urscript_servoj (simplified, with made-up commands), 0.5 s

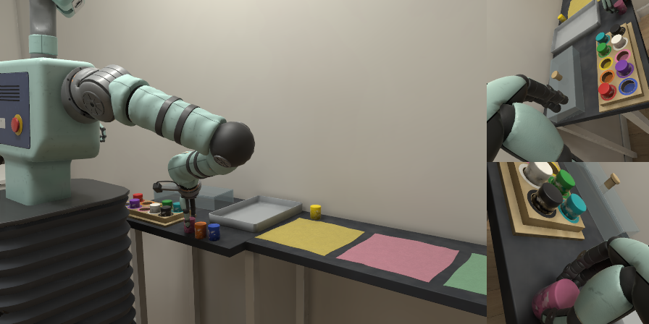R joints 30 70 -67 135 34 -53 61, 312 -177 32, 0 1 -100, 76 65 1, 27, tips 13 19 105, 18 58 105, 4 58 105. L joints 3 48 29 137 133 -126 27, 301 311 234, 0 0 -100, -58 82 0, 81, tips 13 10 103, 18 -89 104, 3 -90 105. Torso joints 285. Base. Camera -512 -1113 429, 74 65 -18, 66 -75 -2
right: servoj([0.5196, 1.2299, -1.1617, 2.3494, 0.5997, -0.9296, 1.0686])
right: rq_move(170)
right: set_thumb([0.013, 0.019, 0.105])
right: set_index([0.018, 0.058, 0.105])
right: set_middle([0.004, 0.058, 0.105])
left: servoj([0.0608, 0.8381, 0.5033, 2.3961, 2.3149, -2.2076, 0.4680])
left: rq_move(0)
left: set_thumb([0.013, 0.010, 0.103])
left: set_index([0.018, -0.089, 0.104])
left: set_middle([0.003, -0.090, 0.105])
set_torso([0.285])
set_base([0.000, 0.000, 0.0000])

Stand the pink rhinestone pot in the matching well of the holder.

right: servoj([0.6160, 1.3023, -1.1587, 2.4517, 0.7176, -1.0017, 1.1178])
right: rq_move(218)
right: set_thumb([0.014, 0.029, 0.102])
right: set_index([0.017, 0.051, 0.103])
right: set_middle([0.003, 0.054, 0.104])
left: servoj([0.0589, 0.8331, 0.5011, 2.3953, 2.3108, -2.2093, 0.4651])
set_torso([0.287])
